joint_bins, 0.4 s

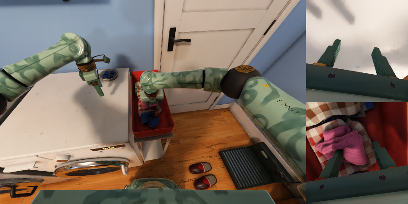R joints 93 6 -104 80 99 -91 98, 538 -3 818, 21 -8 -97, 11 -99 10, 63. L joints 87 44 -72 86 125 -122 16, 553 275 919, -5 -3 -100, -91 -42 6, 65. Torso joints 268. Base. Head 0 52. Camera 171 0 1296, 62 0 -78, 0 -100 0

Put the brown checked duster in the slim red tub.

133 129 130 131 133 124 130 146 128 128 128 128 128 128 128 151 128 128 128 128 128 128
